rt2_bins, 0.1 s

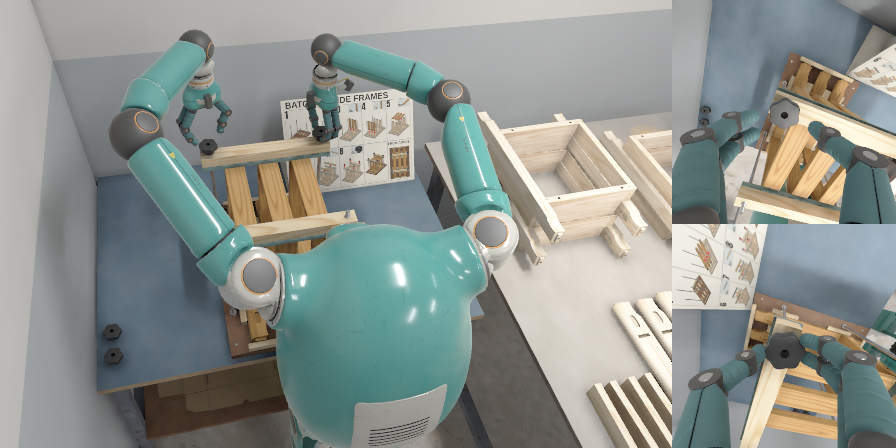R 522 -18 379, 0 1 -100, -94 -35 0, 35, tips 0 -27 145, 12 25 146, -12 26 147. L 518 268 415, 0 1 -100, 32 -95 -1, 53, tips 0 36 145, 12 -35 146, -12 -35 147. Base. Camera -586 288 1360, 62 -21 -76, -24 -97 7

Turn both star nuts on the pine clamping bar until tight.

0 128 128 128 128 128 128 213 128 128 128 128 128 128 128 128 128 128 128 124 127 128 128 146 128 128 128 128 128 128 128 128 128 128 128 128
